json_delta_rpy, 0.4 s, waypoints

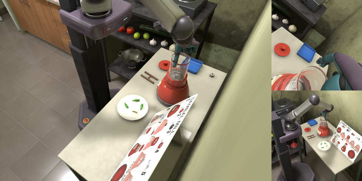R 496 65 262, 1 0 -100, -6 100 0, 96, tips 15 -12 123, 23 106 124, 6 106 125, -10 41 66, -21 39 59. Base. Camera 738 -569 803, -40 51 -77, 79 62 0

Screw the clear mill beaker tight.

{"arm": {"position": {"x": 0.9, "y": -2.5, "z": -8.1}, "rotation": {"roll": 0.0, "pitch": 0.5, "yaw": 58.2}, "thumb": {"thumb_x": 0.0, "thumb_y": 0.2, "thumb_z": 0.1}, "index": {"index_x": 0.0, "index_y": 0.6, "index_z": -0.1}, "middle": {"middle_x": 0.0, "middle_y": 0.5, "middle_z": -0.2}, "little": {"little_x": 0.2, "little_y": -0.1, "little_z": 0.0}}, "base": {"forward": 0.0, "left": 0.1, "turn_left": 0.0}}
